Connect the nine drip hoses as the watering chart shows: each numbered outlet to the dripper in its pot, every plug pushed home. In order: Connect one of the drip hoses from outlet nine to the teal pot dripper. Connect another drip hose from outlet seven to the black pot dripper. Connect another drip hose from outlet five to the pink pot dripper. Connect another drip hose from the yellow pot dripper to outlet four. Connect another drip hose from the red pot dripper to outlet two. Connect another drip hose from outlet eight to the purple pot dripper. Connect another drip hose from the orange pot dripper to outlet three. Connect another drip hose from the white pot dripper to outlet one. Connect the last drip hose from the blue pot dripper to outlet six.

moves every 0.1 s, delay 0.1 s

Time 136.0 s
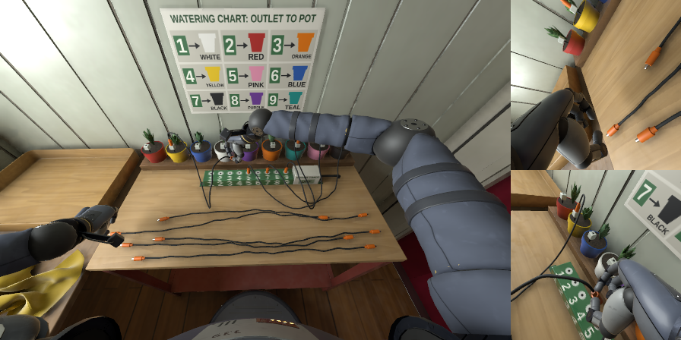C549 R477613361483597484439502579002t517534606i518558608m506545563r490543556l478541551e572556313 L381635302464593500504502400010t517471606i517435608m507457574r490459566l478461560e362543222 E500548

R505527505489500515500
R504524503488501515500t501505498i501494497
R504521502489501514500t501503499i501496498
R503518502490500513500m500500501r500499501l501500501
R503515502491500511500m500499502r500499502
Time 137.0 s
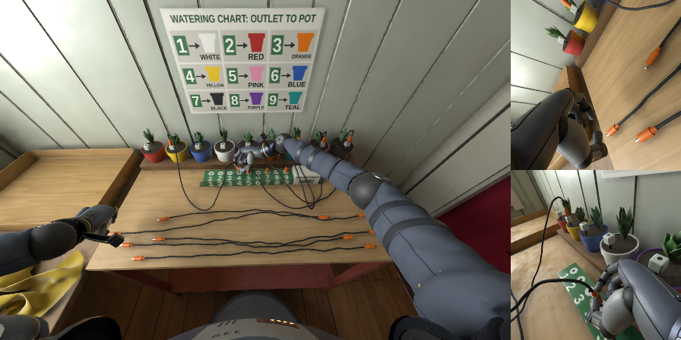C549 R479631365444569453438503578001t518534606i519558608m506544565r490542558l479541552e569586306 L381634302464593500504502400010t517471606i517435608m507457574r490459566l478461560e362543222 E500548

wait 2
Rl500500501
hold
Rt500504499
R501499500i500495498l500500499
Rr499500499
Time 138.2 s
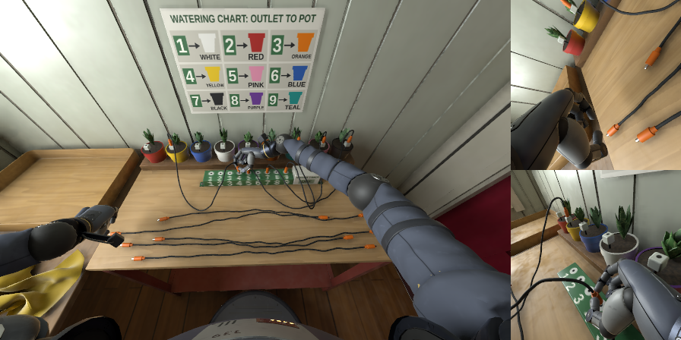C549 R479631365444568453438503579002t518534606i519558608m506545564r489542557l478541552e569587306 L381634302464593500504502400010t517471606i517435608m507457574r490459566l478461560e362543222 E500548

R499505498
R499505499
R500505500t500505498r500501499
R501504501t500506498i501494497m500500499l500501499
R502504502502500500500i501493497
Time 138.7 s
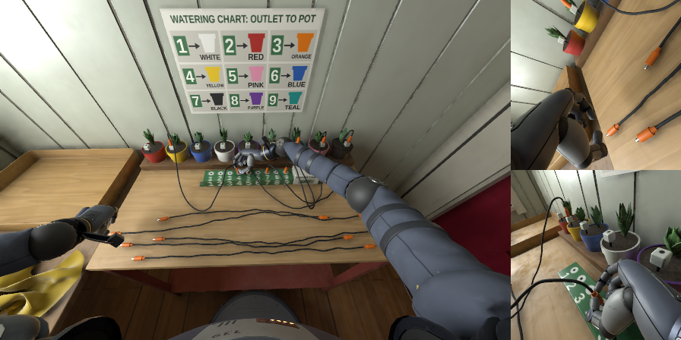C549 R479633365442567453438501579002t518534606i519558608m506545564r490543557l478541552e568589305 L381634302464593500504502400010t517471606i517435608m507457574r490459566l478461560e362543223 E500548

R503504502503500501500t500507497i501493496
R504504502502500501500t500508497i501492496
R504505503502500500500e501499500
hold
hold
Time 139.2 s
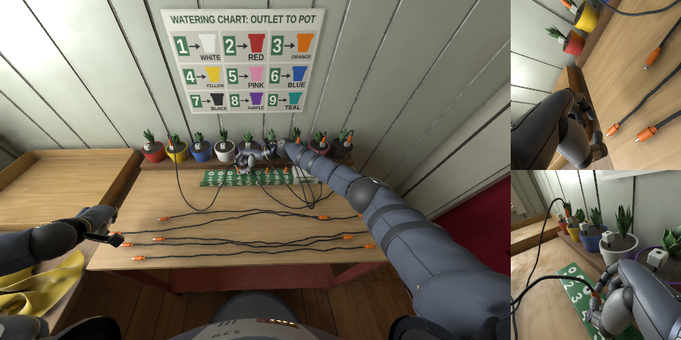C549 R480634366442569456438498579002t519534606i518557608m506545563r490543556l478542551e569589305 L381635302464593500504502400010t517471606i517435608m507457574r490459566l478461560e362544223 E500548

hold
R503504502502500502500t500510495i502490495
R505505502504500504500t501517491i503485490m500500501l501499501
R505507502504500504500t501521487i504481486
R503509502503500502500t501522487l501500500
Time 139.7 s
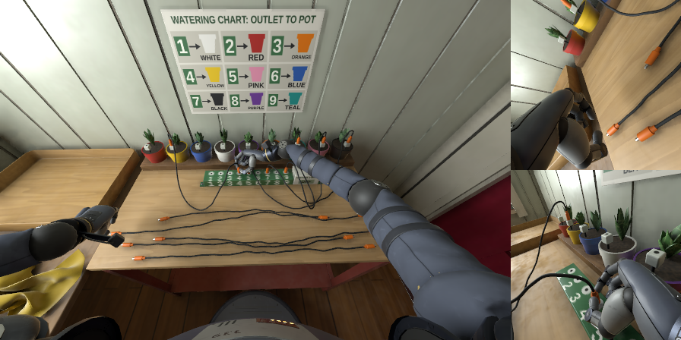C549 R480634366439568459439492579002t520534606i519557608m506545564r490543556l478542552e570590304 L381635302464593500504502400010t517471606i517435608m507457574r490459566l478461560e362544223 E500548

R502511501502500502500m500500499
R501513501502500502500
R501514501502500501500
R502515500501500501500
R501514500501500501500
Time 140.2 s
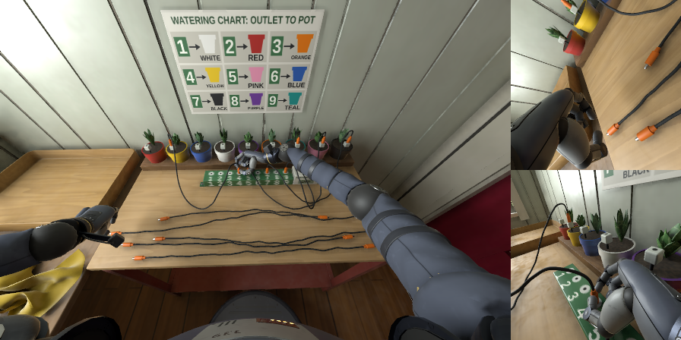C549 R480636367437568463439487578001t522534607i519557608m506545563r490543556l478542551e570593303 L381635303464593500504502400010t517471606i517435608m507457574r490459566l478461560e362544223 E500548

hold
hold
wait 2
R501506500t499519488i503483489m500500501
R500501500t497510494i501492495m500499505r500498503l501498502
R500500500t496499500i499503499m500498508r500498507l501498507
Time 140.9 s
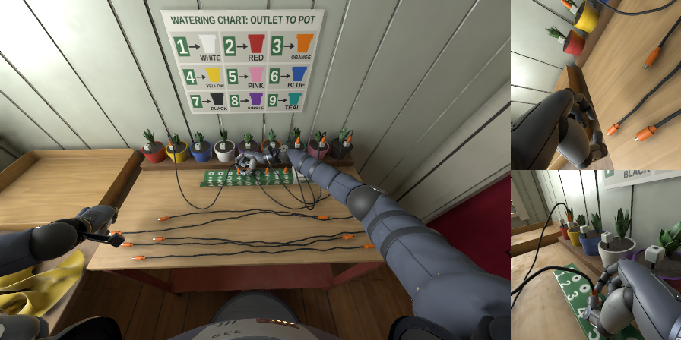C549 R480636367437569463439486578001t522534607i519557608m506545563r490543556l478542551e570594303 L381635303464593500504502400010t517471606i517435608m507457574r490459566l478461560e362544223 E500548

Rt496495500i499508500m500500506r500498508l500499505
R501501501t496495500i499509501m500500503l500499503
R501501501t496495500i499506501m500500502r500499503l500500502
R501494500i500501500m500500504r500500502
R503485500501500500500l500500502
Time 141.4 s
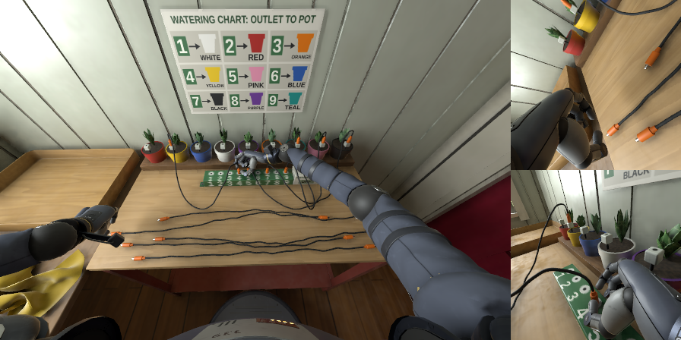C549 R480635366437568463439486578010t518529607i518565608m506544571r490540565l479539558e571593302 L381635302464593500504502400010t517471606i517435608m507457574r490459566l478461560e362544223 E500548

R507474500502500498500
R510465500502501496500t500500499e524476505
R511458496503504492500t501501500e530463508
R512457491503506489500e533452507
R516465486504508487500t501501500e532450503
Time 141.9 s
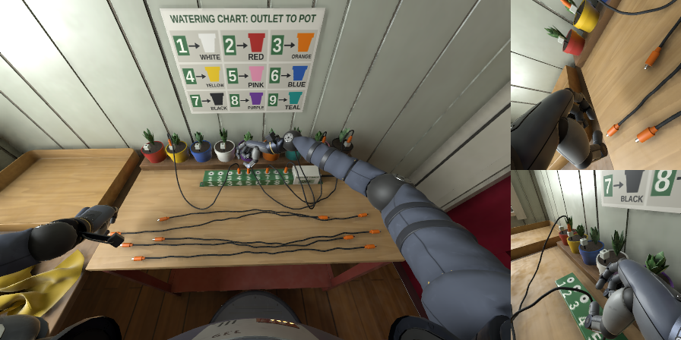C549 R484620366441574468440487579011t516528606i518565608m506544574r490540566l478539559e582582304 L381635302464593500504501400010t517471606i517435608m507457574r490459566l478461560e362543222 E500548

R522476482505509486500t501501500e532452497
R527485480505510486500e530459492
R531491478505509486500e528467488
R534495477505509486500
R536498476505509486500
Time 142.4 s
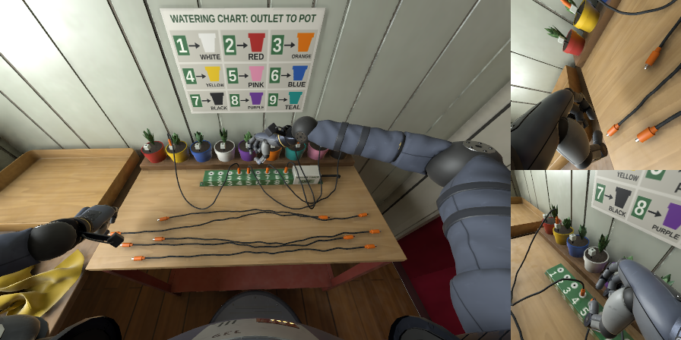C549 R498608357459590485452493588010t517529607i518565608m506544574r490540566l478539559e599558302 L381634302464593500504502400010t517471606i517435608m507457574r490459566l478461560e362543222 E500548

R536501476505509486500
R536503476504509485500
R537506476504509485500
R537509476503509485500
R537512476503509484500e511496489
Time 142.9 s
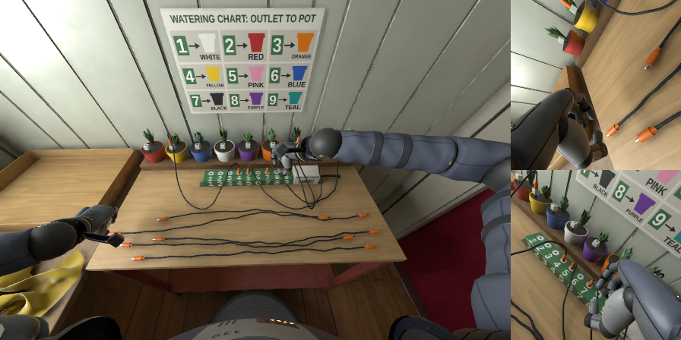C549 R519609344483598500467494594010t517529607i518565608m506544574r490540566l478539559e612552293 L381634302464593500504502400010t517471606i517435608m507457574r490459566l478461560e362543222 E500548

R537514476502509484500e508497491
R537516476502509484500e507501492
R537520475501509484500e507504493
R536522476501509484500
R535524477500508485500
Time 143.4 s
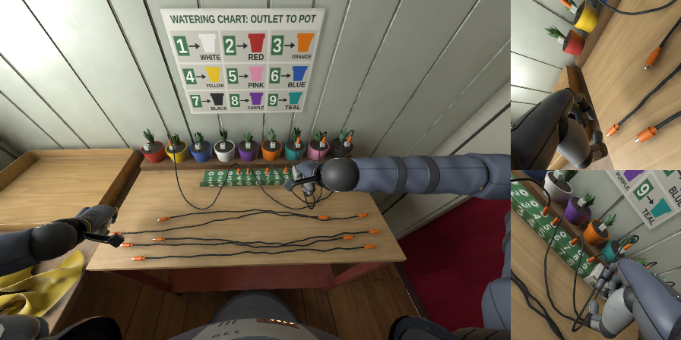C549 R541617331512599506482496598010t517529607i518565608m506544574r490540566l478539559e618552287 L381635302464593500504502400010t517471606i517435608m507457574r490459566l478461560e362544223 E500548

R533527479500508486500
R529528481499507487500
R519527487499505490500
R511523492500503494500e494510505
R505514496
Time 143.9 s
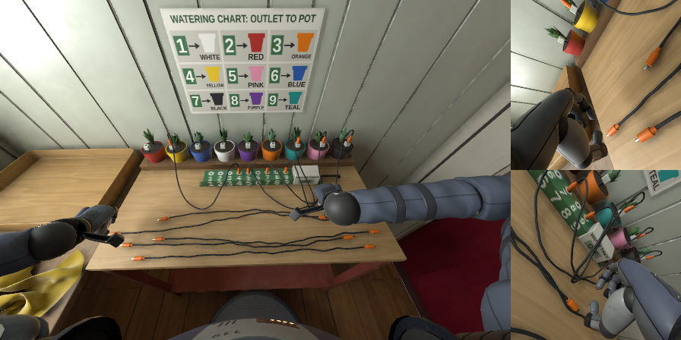C549 R558631320535594503495498600010t517529607i518565608m506544574r490540566l478539559e619559285 L381634302464593500504502400010t517471606i517435608m507457574r490459566l478461560e362543223 E500548

hold
hold
hold
R502507501500502494500 L499505500500500502500
R504515502500505488500 L497510501500501503500
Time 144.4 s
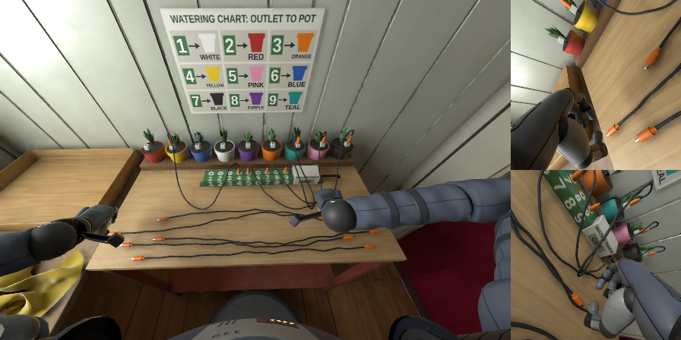C549 R560634319538592503497498600010t517529607i518565608m506544574r490540566l478539559e618561286 L381635302464593500504502400010t517471606i517435608m507457574r490459566l478461560e362543223 E500548

R503520502499505486500 L496512501500501504500
R503521502499505487500 L496512500500500504500
R502520501500504490500 L497512500500500504500
R502518501500502494500e485511509 L498511500500500504500
R501511504 L498509500500500503500
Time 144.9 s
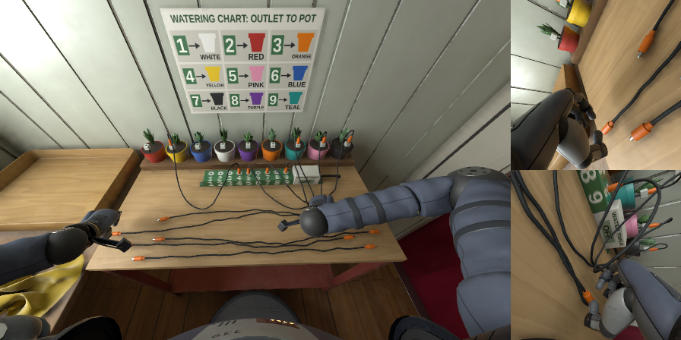C549 R562645320558582499505498600010t517529607i518565608m506544574r490540566l478539559e607569295 L378641303457590500503502400010t517471606i517435608m507457574r490459566l478461560e361548226 E500548

R501503509 L499508500500500502500
R501500511 L499508500
R501499511 L499508500500500501500
R500500511 L499507500
R500500510 L500507500500500501500
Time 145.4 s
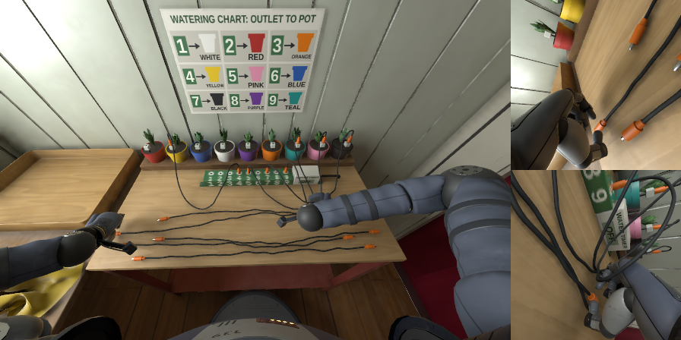C549 R563647325559581498505499600010t517529607i518565608m506544574r490540566l478539559e605569296 L378646303454589500503502400010t517471606i517435608m507457574r490459566l478461560e361551229 E500548

hold
hold
R500500500
hold
R500500501500499500500
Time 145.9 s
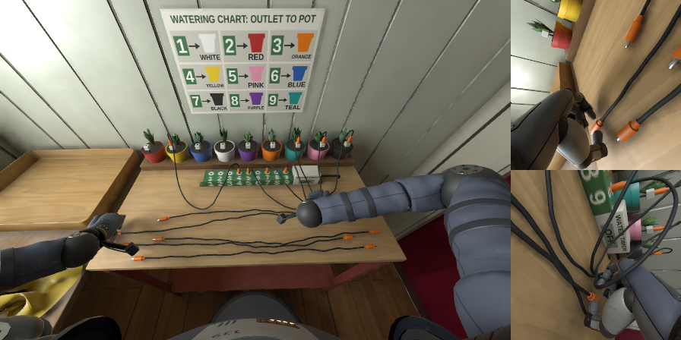C549 R563647327559581498505499600010t517529607i518565608m506544574r490540566l478539559e605569297 L378647303453589500503502400010t517471606i517435608m507457574r490459566l478461560e361553230 E500548

R499500502500495500500 L500501500
R498500504500491500500 L500503500
R498500505500489500500e504492499 L500503500
R498500505500490500500 L500503500
R499503502500494500500 L500503500
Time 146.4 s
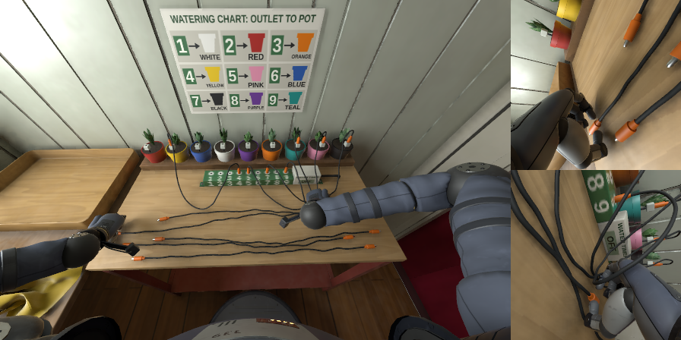C549 R562647329558581506491499600010t517529607i518565608m506544574r490540566l478539559e606567296 L378648303453588500503502400010t517471606i517435608m507457574r490459566l478461560e361553231 E500548

R500507498 L500503499
hold
R500503499 L500503499499500500500i500501500
Rt500504500i500496500 Lt500496500i500504500
R500502500i501495500 Li500505500
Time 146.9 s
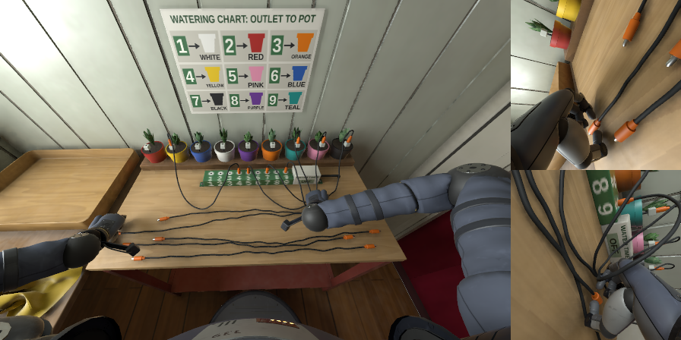C549 R562648329558581509488498599010t517529606i518565608m506544574r490540566l478539559e606567296 L377648303453588500503502400010t517471606i517435608m507457574r490459566l478461560e361553231 E500548

Lt500496500
Rt501502500i501495500 Li500504501
Rt501502500i501495500 Li500504501
Ri500495500 Lt500498501i500504501
Rt500502500i501494500 Lt500497500i500505500
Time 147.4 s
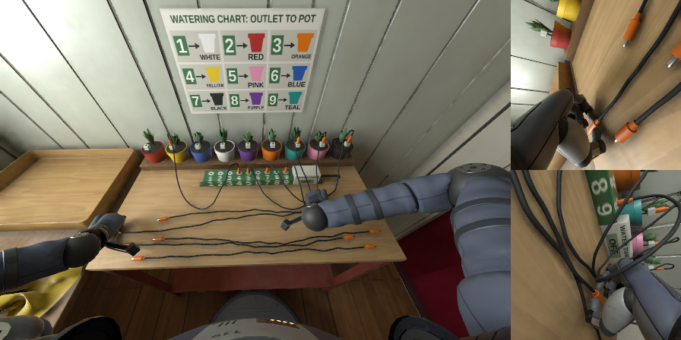C549 R562648330558581509488498599003t518534606i518561608m506544574r490540566l478539559e606567296 L377648303453588500503502400003t517466606i518440608m507457574r490459566l478461560e361553231 E500548

Rt500498500i500498499 Lt501500499i501502499
Rt500503498i501494497m500500499r500500498l501500499 Lt501496497i501505497m500500497r500500497l501500498
Rt501508496i502491495m500500497r500500497l501500497 Lt502492495i502509495
R500501497t501511495i502489494 L500502499t501491496m500500497r500500497l501500497
R499495494m500500497r500500497l501500497 L501497499t501490496i501509496m500500497r500500497
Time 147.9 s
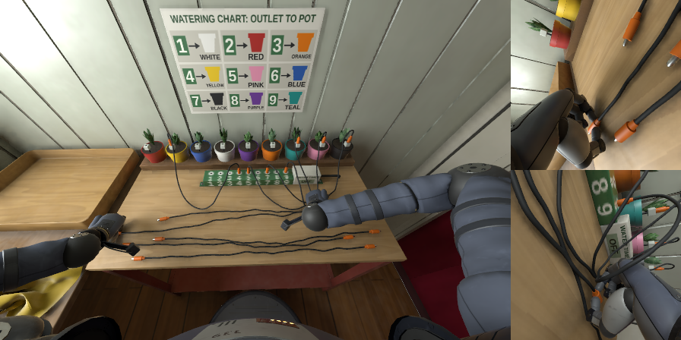C549 R562648330558581509488498599001t518535605i518559608m506544572r490540564l479539557e606567296 L377648303453588500503502400001t518465605i519442607m507457571r490460564l479461558e361553231 E500548

R498488490i502489494m500500497r500500497 L502491498500501498500i501510496m500500497r500500497l501500497
R496484484t501508496i502490495m500500497l500500498 L502488498500501495500t501492496i502508496m500500497r500500497
R496486480t500504498i501493497m500500497r500500497l500500498 L503488498500500492500t501495498i501505498m500500497r500500497l500500498
R498492487i501494497m500500497l500500498e499497501 L504489499500500492500t501496498i501504498m500500497l500500498
R499497496t500503498m500500497r500501497l500501498 L504492499500500493500m500500497r500499497l500500498
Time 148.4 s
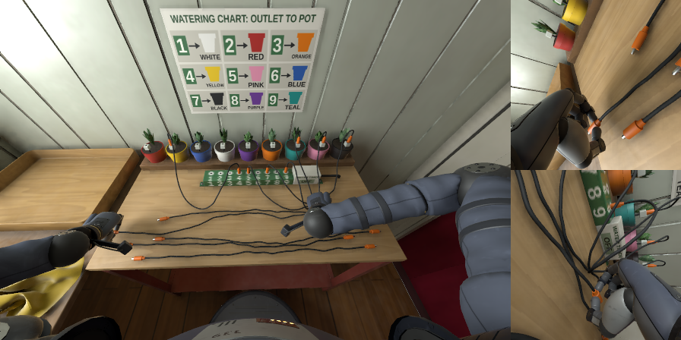C549 R560642322558581508488499599001t518535606i518559608m507544568r490540560l479540554e608566295 L379644302461592500503501400001t518465606i519442608m507457567r490460559l479461554e361549227 E500548

Ri501495497m500500497r500501497l500501498 Lm500500497l500499498
Rm500500497 L500499500t500496498m500499498
Rm500501498r500501498l500501499
Rl500501499 Lm500499499r499499499l500499499
R499498500500499501500 L500499500500500499500
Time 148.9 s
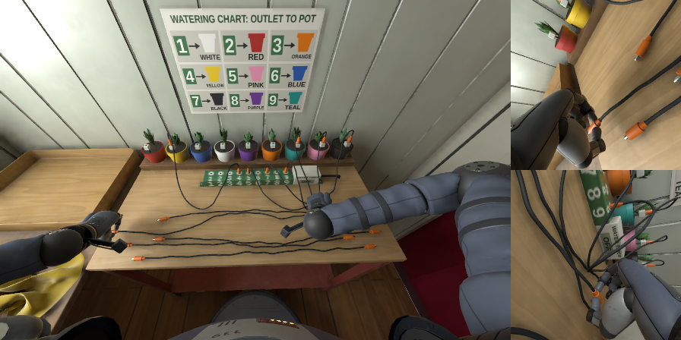C549 R560642322558581508488499599002t517535605i518559608m507545563r490541557l478541551e607565295 L380642302465594500503501400001t518465606i519442608m507456563r490459557l479460552e361546225 E500548

R494489499500499505500t501503499i501496498r500502499 L500491503500499495500t500497498r499498499l500499499
R486478499499499509500r500501500 L499482507500498492500i500503499m500500501r500499500l500499500
R475473501498497511500m500500501l500500501 L499478511501497489500l500500501
R465472505498496511500t500502499r500500501e493486508 L499477516501496487500r500500501
R459473509498496510500i500497498l501500501e486486514 L497477520501495487500t501497499m500500501r500500501
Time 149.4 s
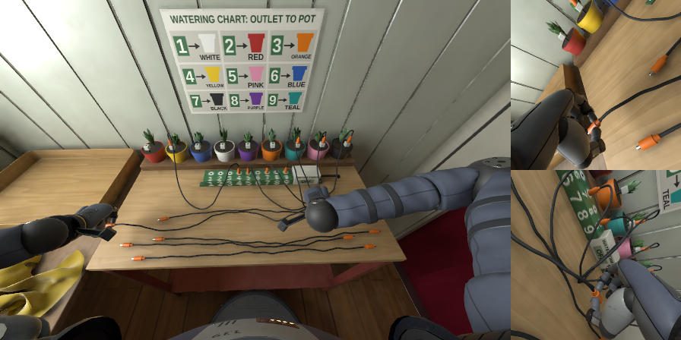C549 R551632322546588509484499599002t518535605i519558608m507545564r490543556l478541551e609562295 L380635306479598500507501400002t517465606i518442608m507455564r490457556l478458552e362542222 E500548

R456475511498495509500m500500501r500500501e481488516 L497477522501494487500r500500501
R456478512498495508500i501496498 L498477524502493486500m500500501l501500501
R456480512498495507500m500499501r500499501l500499501 L499478524502493486500m500500501r500500501
R456481512498495507500 L499479524503493487500
R455483512497495508500m500500501e474494514 L498480525503493487500
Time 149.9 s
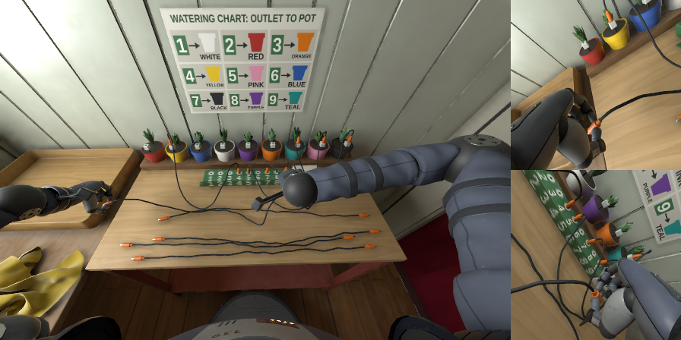C549 R526619328531595508475499597002t518535605i519558608m507544565r490542558l478541552e598556303 L380622318504600502519501402002t518466606i518442608m507455565r490458558l478459553e362541222 E500548

R454485512497495508500e471493514 L498482526503493487500
R453487513498495507500t500503499 L498483526503493488500
R453490513498495507500 L498484526504493488500
R453492513497495508500 L498485525504493488500
R453495513497495508500e471503508 L499488525505493488500
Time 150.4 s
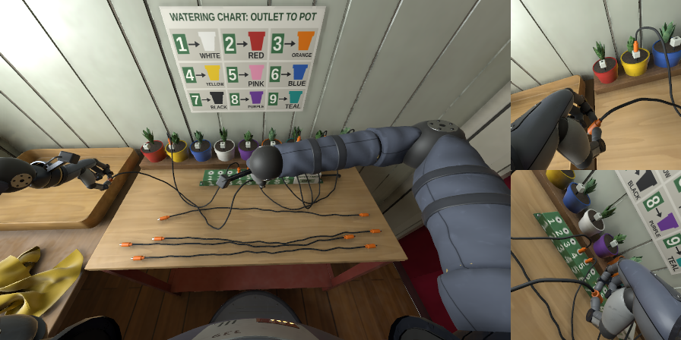C549 R499611334517598505466501594002t518535605i519558608m506545566r490542558l478540553e582553310 L379611333527596511533501406002t518466606i518442608m507455565r490458558l479459553e361546227 E500548

R453497513497495508500t500504499i500495498m500500499r499501499e469503507 L499489526505493488500e499509513
R452499513497495508500t501505498i501494497m500500498l500501499e469506506 L498491525505493488500
R453500515497495508500r500501498e470511504 L498493525506493488500
R454499519497494509500t501506498i501493496m500500498l500501499e470508503 L498493526506493488500
R458501523495493510500t501507498 L499495525506493488500
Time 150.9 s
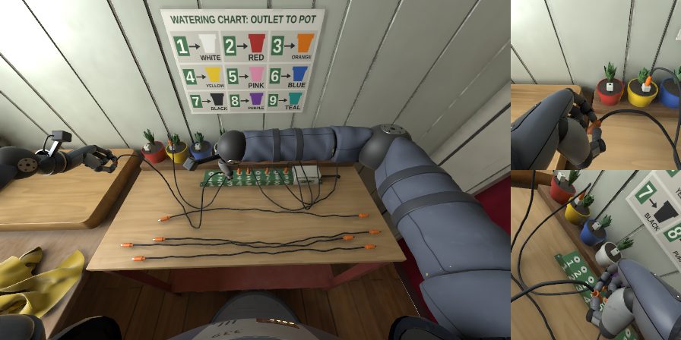C549 R472612342503600499457502590001t518535605i519558608m507545564r490543557l478541552e565558314 L379607348546585525545501411002t518466606i518442608m507455565r490458558l479459553e361553234 E500548

R468500533494493511500i501492496 L499496525507492489500
R479500540493493512500l501500499 L498497526507492489500
R491507538492494514500 L499500526507493489500
R500514531491496515500 L500501526507493490500
R505521520490498515500 L501502525508493490500
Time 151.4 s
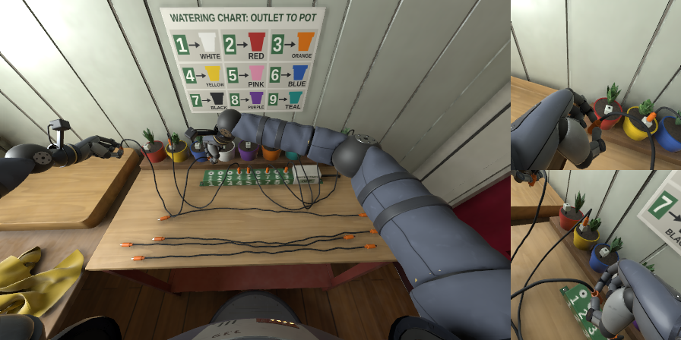C549 R457612359482597483445504584001t518535606i518558609m507545563r490543556l478542551e554564314 L379604363559569542557501418002t518466606i518442608m507455565r490458558l479459553e362560242 E500548

R506526510490500515500 L501502525508493490500
R506526504490501515500t500506497i501493496 L502503524508493491500t500497499m500500501l500501500
R505523503489501515500t500503498i501495497 L503505523507493492500t500498499
R504520502490501514500t500503499i501496498m500500501r499500501l500500501 L504507521506494493500e507510516
R503517502491501513500m500500502l500499502 L505506520506494493500e508511516
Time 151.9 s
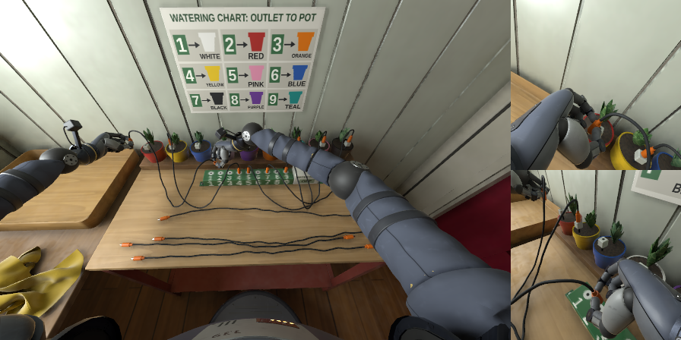C549 R459625363456582464444505583001t518535606i518558609m507545563r490543556l478542551e556580310 L380606377563552558567501426002t517466606i518442608m507455566r490458558l478459553e365569251 E500548

R503514502491501511500r500499502 L506506517506495494500e508513514
R503512501492501510500m500500502 L506508514505496496500t501497499e508515511
R502509501494501508500 L505507511503497497500
R502507501496501506500 L505506508502498498500
R501504500498500503500 L503503504501498499500
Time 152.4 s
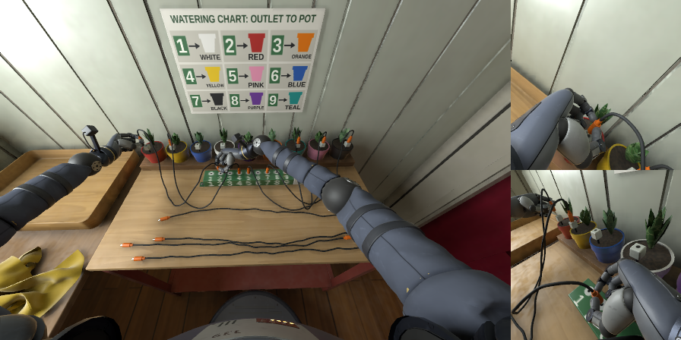C549 R459631364441567455444507583002t517535606i518558609m507544566r490542558l478541553e553590305 L383610386563540567573501431002t517466606i518442608m507455566r490458558l478460553e369576258 E500548

L501501501
hold
hold
hold
hold
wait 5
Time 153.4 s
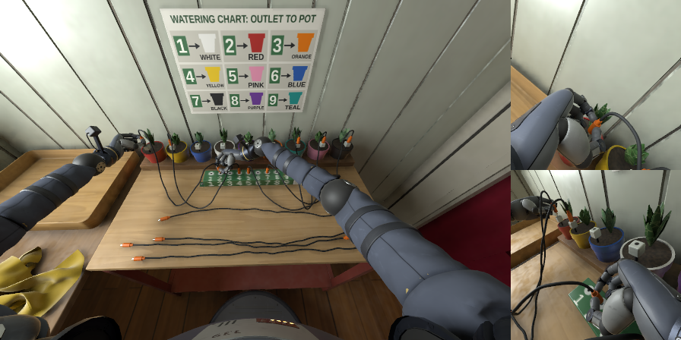C549 R460632364440565454444507582002t517535606i518558609m507544566r490542558l478541553e552591305 L384610387562540568574501432002t517466606i518442608m507455566r490458558l478460553e371580259 E500548

R499501499501498501500 L500502500499500500500
R498503499502496501500 L500505499498500499500
R498504499 L500505500
R499503500 L500503500
R501503500 L500503499
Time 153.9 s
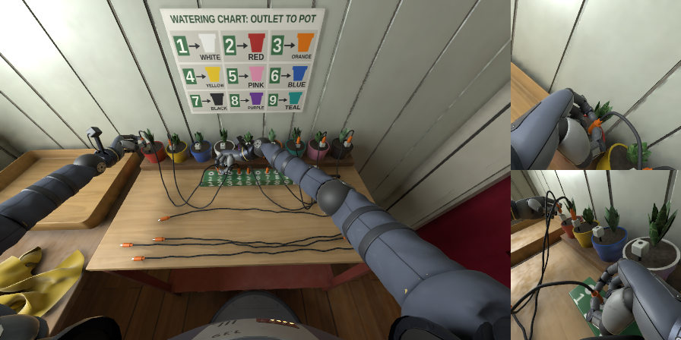C549 R459633363441566453441505580001t517535606i518558609m507544566r490542558l478541553e550591304 L384612387562540567574499432002t518466606i518442608m507455566r490458558l478460553e371579259 E500548

R502504500 L500504499
R502504501501500500500 L500504500501500502500t500497499i501503498
R502503502502500500500t500504498 L500504500502500503500i501504498m500500499
R503503502503500499500t500505498i501495497m500500499r500501499 Lt500496498i501504497m500500498r500500499l500499499
R504503502503500499500i501494497m500500498l500501499 Lt500495498i501505497r500500498
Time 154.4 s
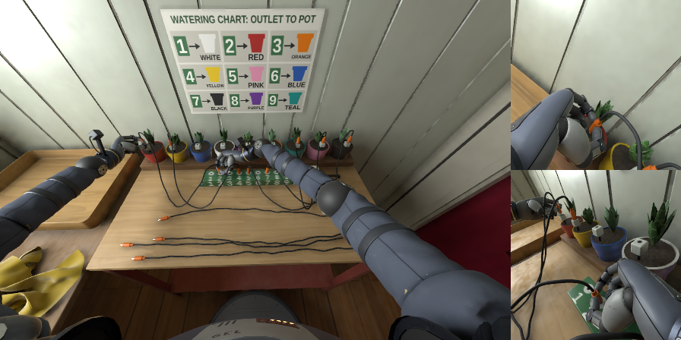C549 R459634364441567454441503581001t518535606i519558609m507544566r490542558l478541553e550592304 L383613387561541568574502432002t518466606i519442607m507455565r490458558l478460553e371581259 E500548

Rt500506497i501493496r500501498 Lt500494498i501506497m500500498l500499499
Rt500507497m500500498 Lr500499499
Ri501492496 L500502501l501500499
Rl501500499
Lr500500499
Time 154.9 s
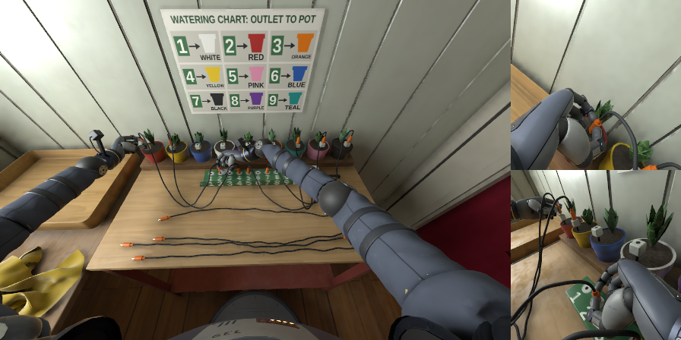C549 R460634365441568456441501581001t518535606i518558609m507545563r490543556l478542552e551592304 L383613387561541568574502432002t518466606i519442607m507455563r490457556l478458551e371581259 E500548

hold
Rt501509496i502490495 L500502501500500501500t500492496i501508495
R501504500501500500500t501515492i503485490m500500501r500500501l500500501 L500503501499500504500t501485492i503514491m500500501r500500501l500500501
R501504500503500500500t502520488i504481486 L500505501498500507500t502481489i504518488
R501504501503500500500i504480486r499500500 L500506501499500506500
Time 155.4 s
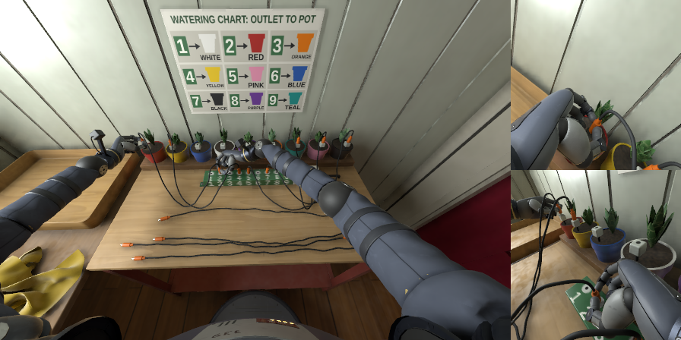C549 R460634365441568457441500581001t518535606i519558609m507544563r490543557l478542551e551592304 L383613387559544568573505432002t519465606i518442607m507455563r490457556l478459551e372582259 E500548

R501504501503500500500t502520488m500501499 L500508501501500503500t501480488i504519488m500500499r499500499
R500504501503500500500l500500499 L500510500501500502500l500500499
R501505501503500500500 L500511500501500502500
R501506501503501501500 L501512501501500502500
R501507501502501502500 L500513501500500502500
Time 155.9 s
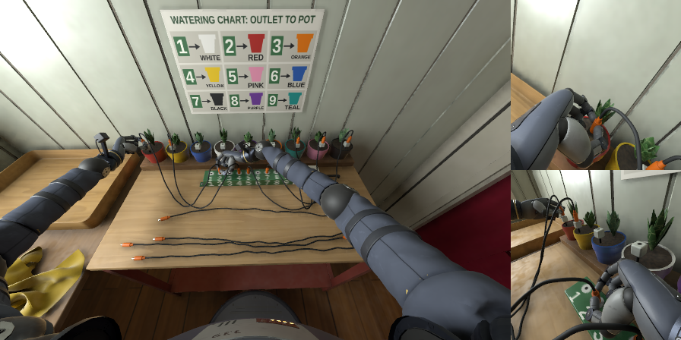C549 R460635365441570461441495580002t519535606i518558609m506545563r489543556l478542551e553594304 L383614387557545569573511432001t521465606i519442607m507455563r489457556l478459551e373585259 E500548

R501508501502500501500
R501510502502500501500
R501511501502500501500
R500512501502500501500
R500512501502500501500
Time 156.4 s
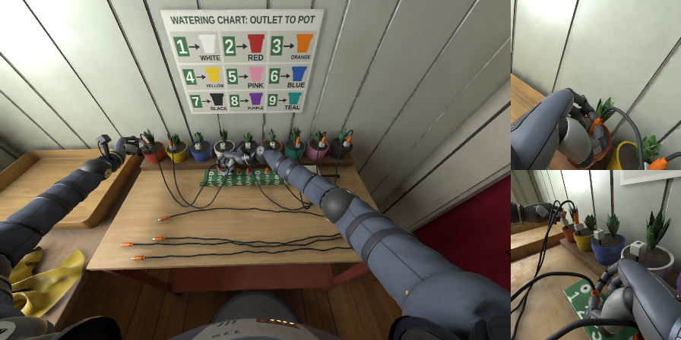C549 R460636365438570465441488580001t521535606i518558608m507545563r489543556l478542551e553596303 L383616387556545569573513433001t521465606i519443607m507455563r489457556l478459551e373587259 E500548

R500510500502500502500
Lt498480487
hold
R500510500500500499500
hold
R500509500t499520488 Lt499485491i503515491
